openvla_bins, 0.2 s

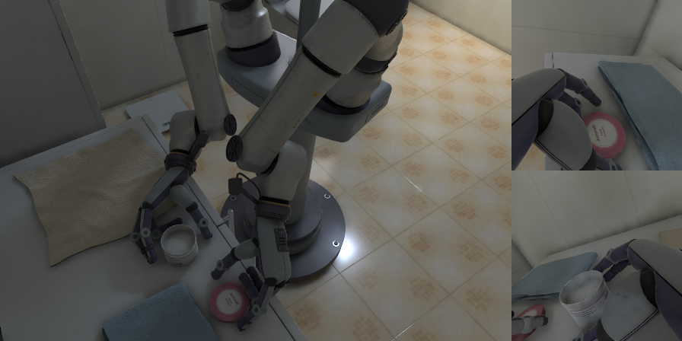R -145 137 743, 40 90 -16, -85 30 -43, 94, tips 17 -4 137, 28 106 138, 5 106 138, -11 31 88. L -39 218 680, -63 72 30, -53 -67 51, 52, tips 17 0 137, 27 -102 138, 5 -36 98, -11 -30 88. Camera 1473, 0 -65 -76

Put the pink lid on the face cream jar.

128 128 128 128 128 128 227 128 128 128 128 128 128 128 128 128 128 128 128 128 130 131 128 128 128 126 128 128 128 128 128 128 128 128 128 128 128 128
